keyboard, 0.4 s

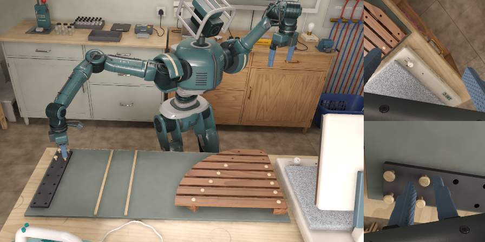R -460 887 1066, 1 100 0, 39 0 -92, 25. L 442 501 1263, 0 100 0, 81 0 59, 110. Base. Camera 952, 3 55 84, 100 -5 0

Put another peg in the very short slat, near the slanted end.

R> a1 f1
